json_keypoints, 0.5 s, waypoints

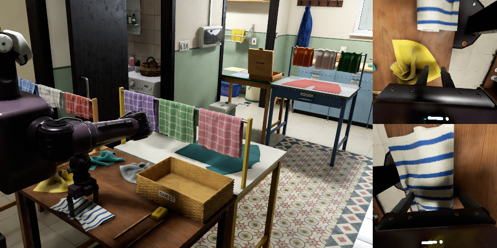R 292 0 14, 0 0 -100, 100 1 0, 109. L 271 231 102, 0 0 -100, -100 0 0, 31. Base. Camera -409 -1050 839, 75 56 -34, 61 -79 3
{"right": {"points": [292.0, -0.1, 134.5, 228.0, -0.3, 14.2, 357.0, 0.8, 14.7]}, "left": {"points": [270.5, 232.0, 221.5, 245.4, 231.4, 101.5, 296.2, 231.5, 101.6]}, "base": [0.0, 0.0, 0.000]}

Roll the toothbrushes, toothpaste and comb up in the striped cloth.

{"right": {"points": [296.0, -0.2, 140.1, 235.0, -0.5, 19.8, 358.1, 0.6, 20.4]}, "left": {"points": [270.6, 231.9, 221.7, 245.6, 231.4, 101.7, 296.3, 231.4, 101.8]}, "base": [-0.2, 0.0, 0.000]}
